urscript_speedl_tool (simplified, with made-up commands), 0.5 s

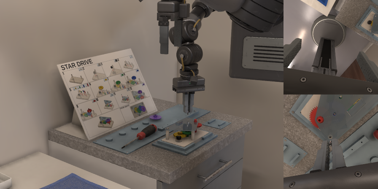R 171 501 1486, 0 100 0, -95 0 -32, 7. L 80 199 1131, 0 100 0, 37 0 93, 110. Camera 593, 0 29 96, 100 0 0

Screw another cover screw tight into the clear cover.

right: speedl(in_tool([0.006, 0.000, 0.036, 0.00, 0.00, 0.00]), a=5)
right: rq_move(255)
left: speedl(in_tool([0.000, 0.000, 0.000, 0.00, 0.00, 0.00]), a=5)
left: rq_move(0)
